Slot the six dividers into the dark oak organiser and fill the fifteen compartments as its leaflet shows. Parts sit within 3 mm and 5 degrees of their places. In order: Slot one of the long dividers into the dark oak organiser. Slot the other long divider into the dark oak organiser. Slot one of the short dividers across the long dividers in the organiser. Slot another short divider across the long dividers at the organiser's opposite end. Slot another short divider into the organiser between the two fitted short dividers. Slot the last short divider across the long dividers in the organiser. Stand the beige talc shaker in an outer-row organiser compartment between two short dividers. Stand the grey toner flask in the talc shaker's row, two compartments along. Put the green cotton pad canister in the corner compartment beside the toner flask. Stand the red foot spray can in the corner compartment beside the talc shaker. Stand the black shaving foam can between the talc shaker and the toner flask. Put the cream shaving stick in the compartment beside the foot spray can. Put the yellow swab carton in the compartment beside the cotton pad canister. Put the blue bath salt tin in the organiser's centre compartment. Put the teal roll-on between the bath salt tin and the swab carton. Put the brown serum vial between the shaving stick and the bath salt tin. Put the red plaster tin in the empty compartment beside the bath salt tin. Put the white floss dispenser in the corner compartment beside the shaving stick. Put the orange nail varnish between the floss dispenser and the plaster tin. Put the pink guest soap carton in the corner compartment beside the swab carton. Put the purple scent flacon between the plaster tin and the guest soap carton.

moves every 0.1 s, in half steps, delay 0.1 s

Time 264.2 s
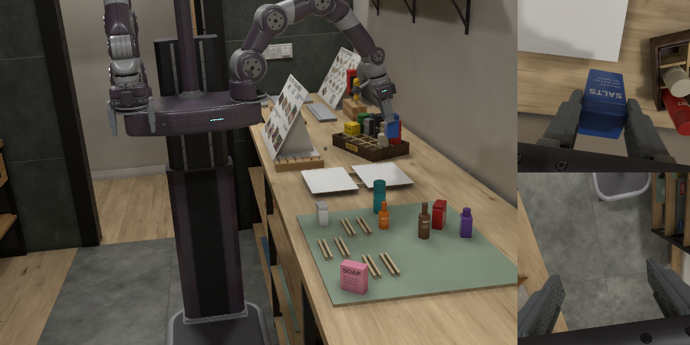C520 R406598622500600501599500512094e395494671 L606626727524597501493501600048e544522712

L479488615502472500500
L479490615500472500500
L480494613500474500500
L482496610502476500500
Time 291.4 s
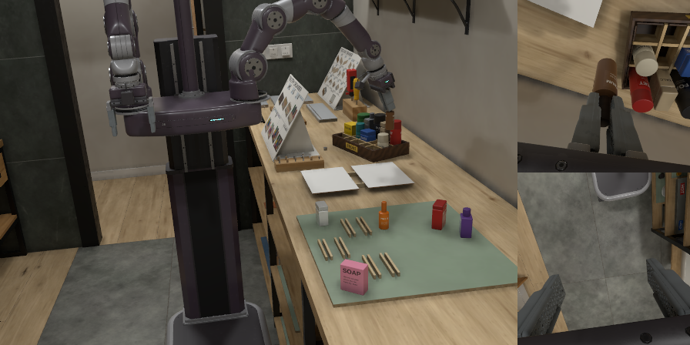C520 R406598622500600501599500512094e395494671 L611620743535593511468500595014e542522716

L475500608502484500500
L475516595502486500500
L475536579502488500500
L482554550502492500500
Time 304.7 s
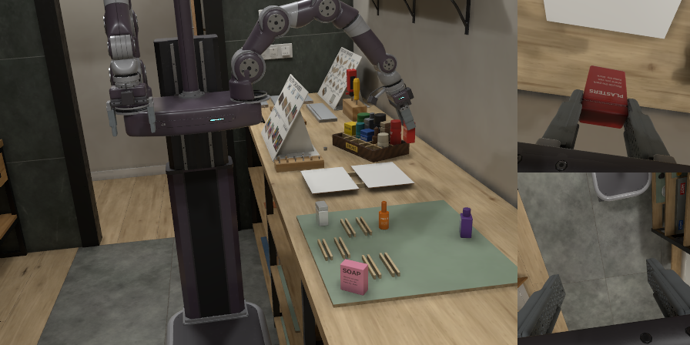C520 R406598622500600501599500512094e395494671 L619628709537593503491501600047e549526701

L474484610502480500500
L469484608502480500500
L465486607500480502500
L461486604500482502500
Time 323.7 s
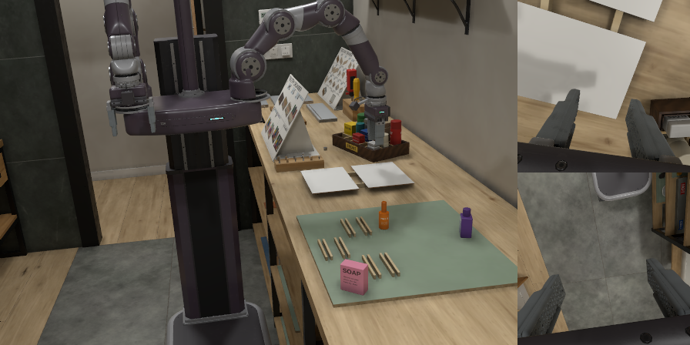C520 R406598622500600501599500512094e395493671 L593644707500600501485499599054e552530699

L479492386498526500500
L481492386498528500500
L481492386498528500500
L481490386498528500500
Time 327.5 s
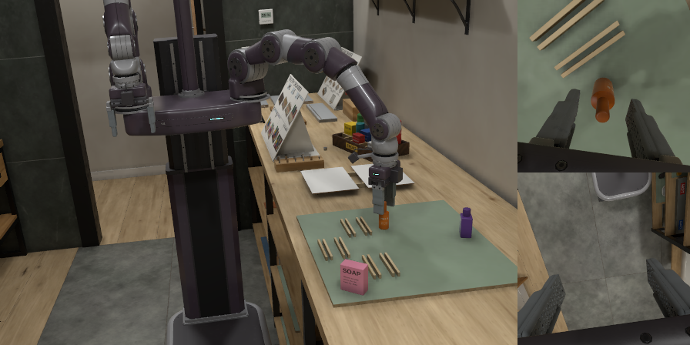C520 R406598621500600501599500512094e395493671 L577657598500600499563500577054e540555637

hold
hold
L498496500500500500460
L498496500500500500460
L496498503500500500460
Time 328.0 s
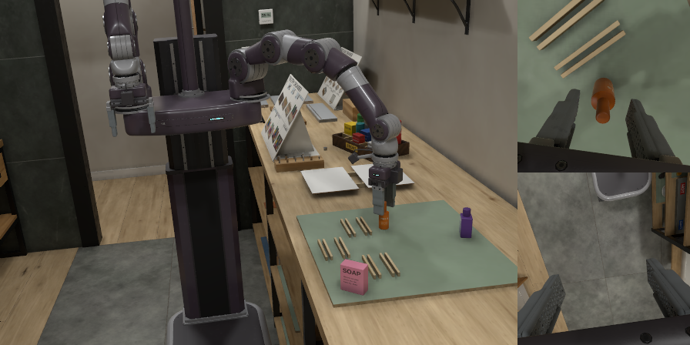C520 R406598621500600501599500512094e395493671 L577657598500600499563500577024e540555637

L496498503500500500485
hold
hold
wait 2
L499470508500498500504
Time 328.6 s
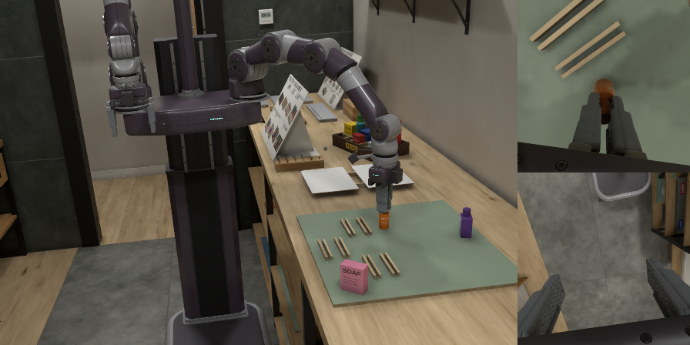C520 R406598621500600501599500512094e395493671 L577657598500600499563500577013e540555637

L502444522500496500500
L505436552500492500500
L506440584500488500500
L509448602500484500500
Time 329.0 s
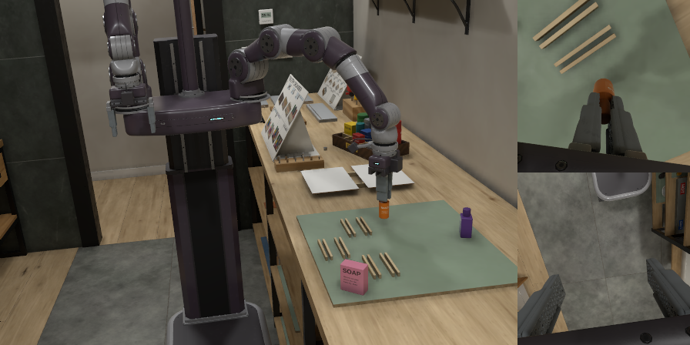C520 R406598621500600501599500512094e395493671 L578647606501600499560501580013e540541643

L510456608502482502500
L511462612502480502500
L511464612502480500500
L511472612502478500500
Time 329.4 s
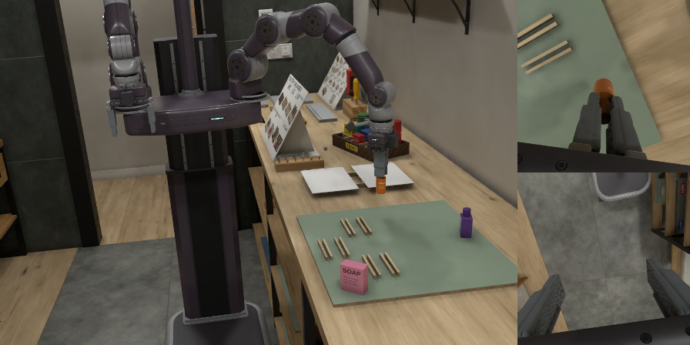C520 R407598622500600501599500512094e395493670 L580639628501600498549501587013e542528657

L511482614502476500500
L511490616502476502500
L512492618502476500500
L511492616502476500500
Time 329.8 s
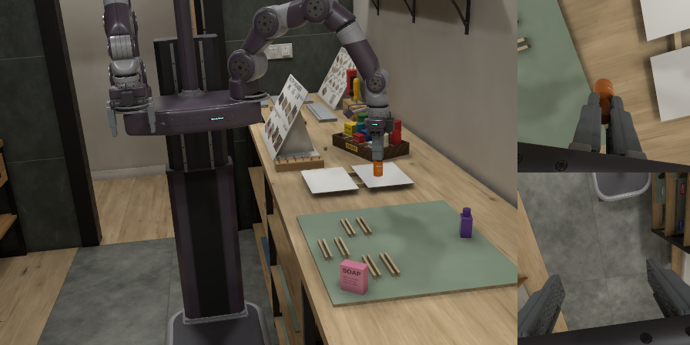C520 R406598622500600501599500512094e395493671 L583636652501600498533501594013e544523671

L511492616502474500500
L509494616502474500500
L509494616502474500500
L511492616502474500500
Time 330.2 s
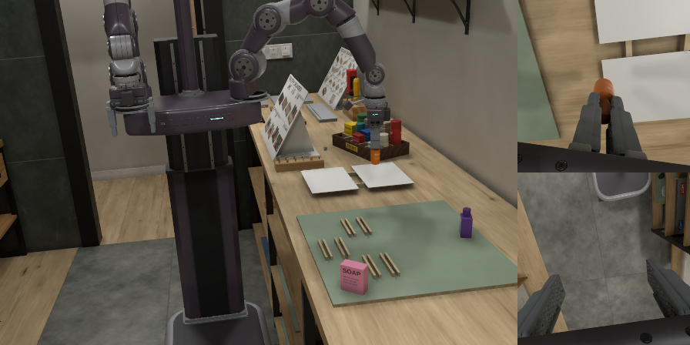C520 R406598622500600501599500512094e395493671 L585635676501600499515501599013e545521685

L513492615502474500500
L513494615502474500500
L511494616502474500500
L511494616502474500500
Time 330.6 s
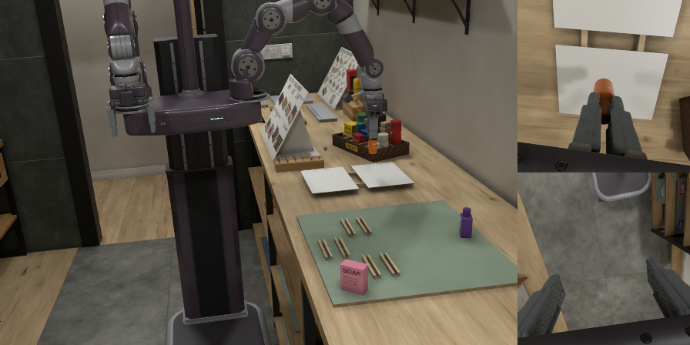C520 R406598622500600501599500512094e395493671 L588634700501600499496501600013e546521699

L511494616502474500500
L511494614504476499500
L511494616504476499500
L513494615502478500500
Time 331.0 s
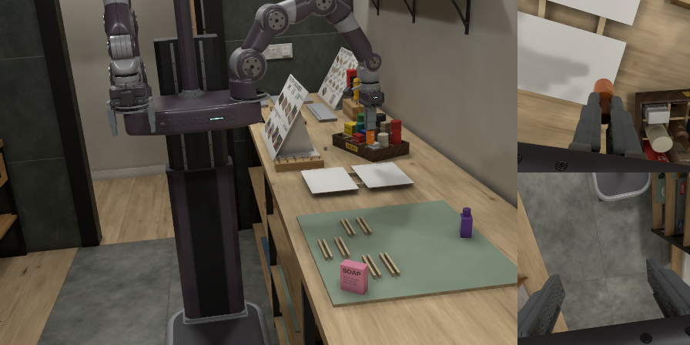C520 R406598622500600501599500512094e395493671 L591633724501600500478501598013e546524713

L513494613502478500500
L511498612502480500500
L510506608502482500500
L509526592502486498500
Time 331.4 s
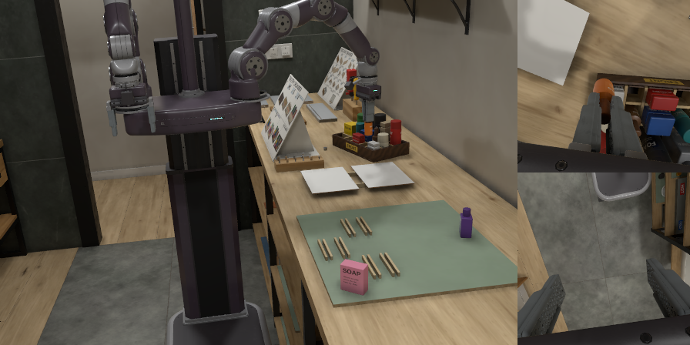C520 R406598622500600501599500512094e395493671 L593632748501600500464501593013e547531725

L508546572502488498500
L503552544
L500546522
L499526508
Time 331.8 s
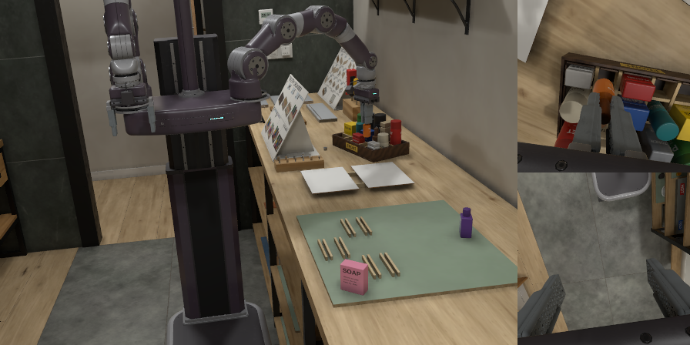C520 R406598622500600501599500512094e395493671 L595642761501600500457501590013e549542732

L498508502502498500500
L498498498
hold
hold
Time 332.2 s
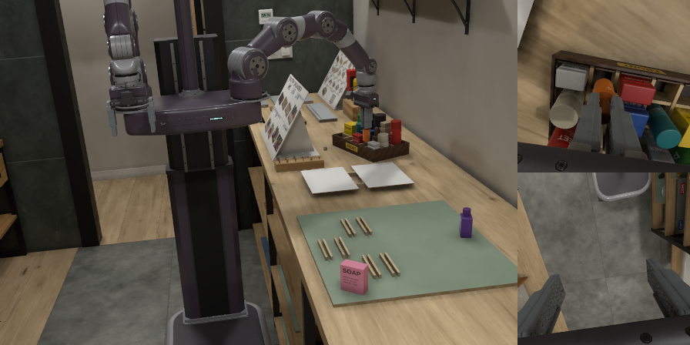C520 R406598622500600501599500512094e395493671 L595644762501600501456500590013e549543733

hold
hold
L499498496
hold
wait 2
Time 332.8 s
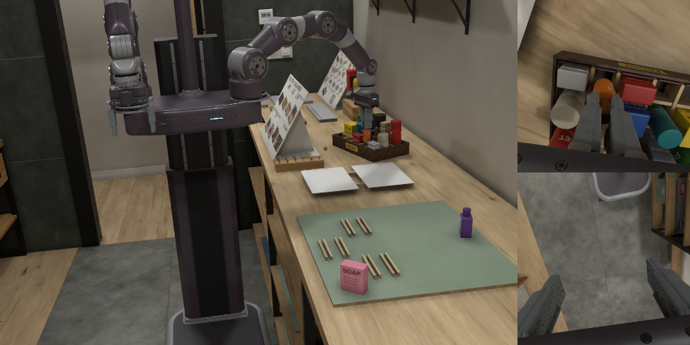C520 R406598622500600501599500512094e395493671 L595644762501600501457500590013e549543732

L495506497
L495518497500502502500
L495526497
L498528498500500500500
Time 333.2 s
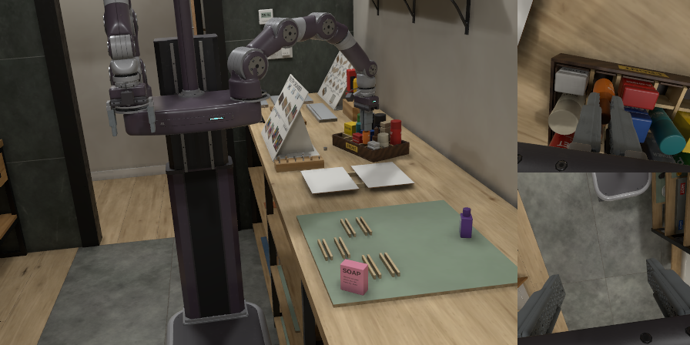C520 R406598622500600501599500512094e395493671 L595648762500600501457500590013e550546733

L498532498
L498530500
L498528498
L498524498
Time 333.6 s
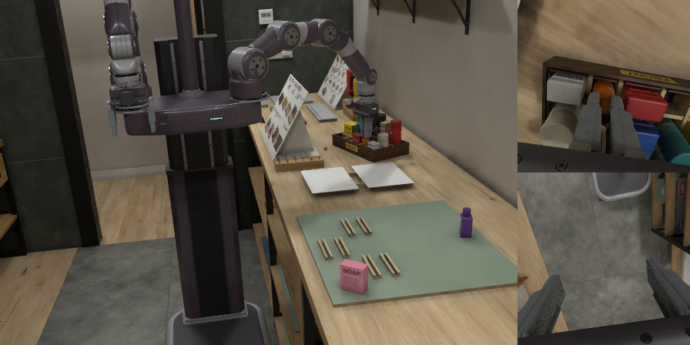C520 R406598622500600501599500512094e395493671 L595655762500600500457500590013e551551734

L500518498
L498512498
L498506498
hold
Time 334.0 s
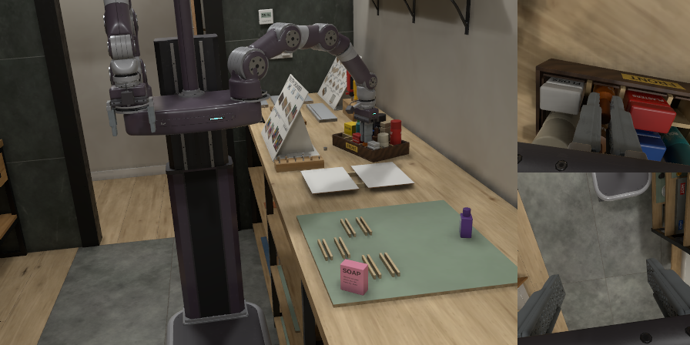C520 R406598622500600501599500512094e395493671 L595658762500600500457500590013e551554734

hold
hold
L498500498500500500510
L498500498500500500508
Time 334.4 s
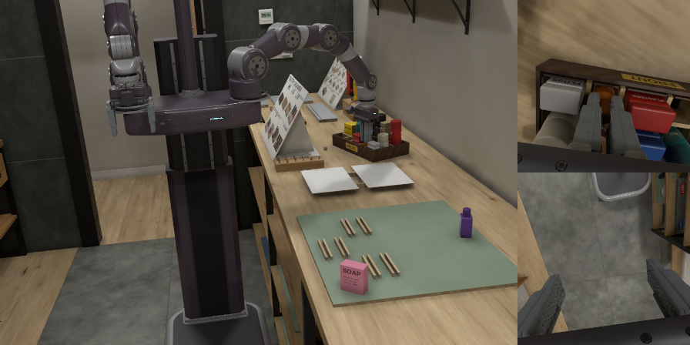C520 R406598622500600501599500512094e395493671 L595658762500600500457500590023e551554734

hold
hold
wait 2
L500470498
L499444496
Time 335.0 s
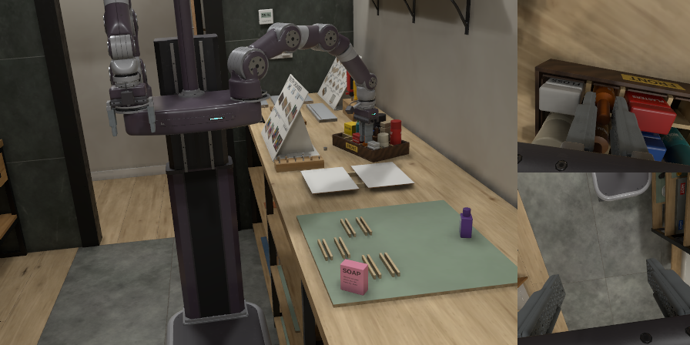C520 R406598622500600501599500512094e395493671 L595658762500600500457500590021e551552734

L493430483
L487432468
L480446442
L472468419
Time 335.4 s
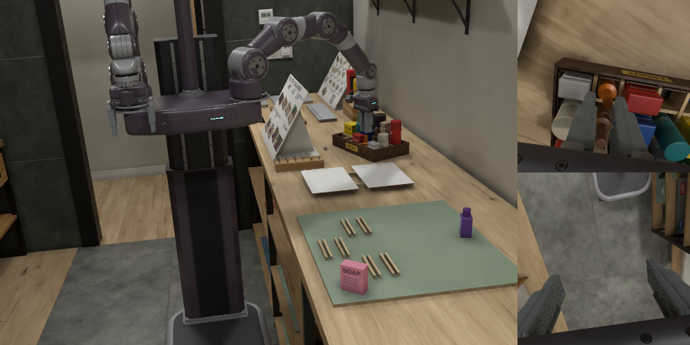C520 R406598622500600501599500512094e395493671 L593644757501600501457500590021e549539729

L468490404
L467504400
L465512398
L465514398
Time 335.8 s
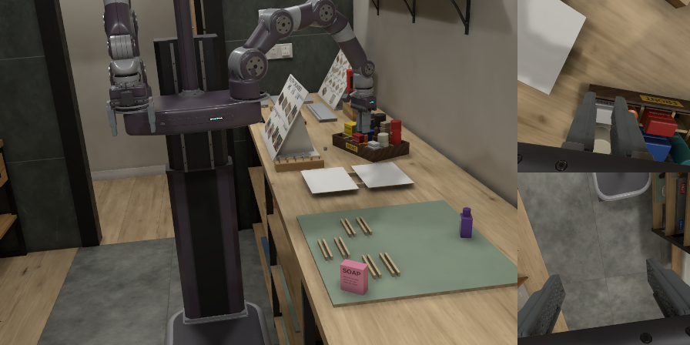C520 R406598622500600501599500512094e395493671 L587643738501600501457500590021e548531718

L465514398
L465514400
L466520408
L470528420
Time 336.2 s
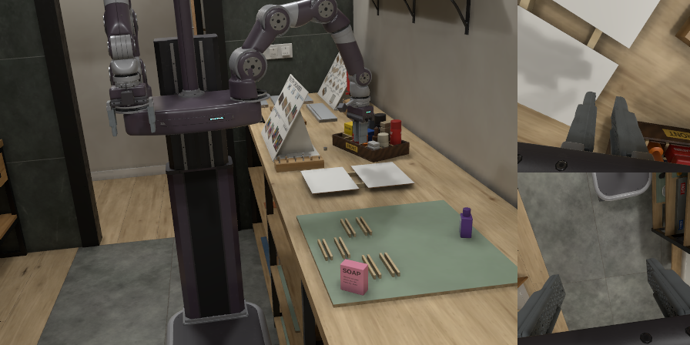C520 R406598622500600501599500512094e395493671 L580647717501600501457500590021e548528707

L480532442
L488530465
L493518485
hold
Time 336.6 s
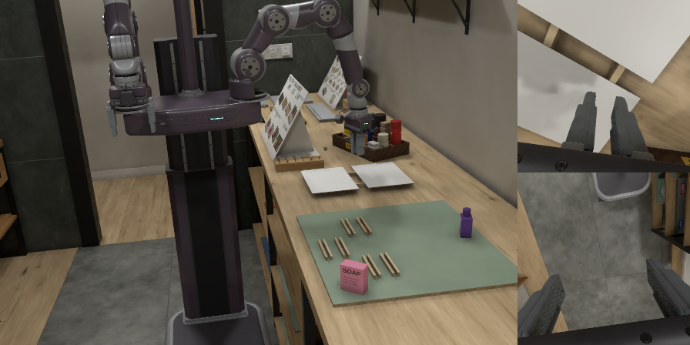C520 R407598622500600501599500512094e395493671 L577653706500600500457500590021e550532702

hold
hold
B501500500
L498500500 B508500500
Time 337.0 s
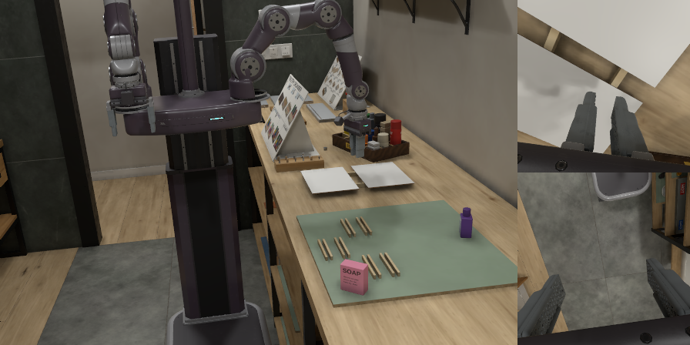C520 R406598622500600501599500512094e395493670 L577653706501600500457500590021e550532702

B520500499
B535501498
B547501497
B556501497
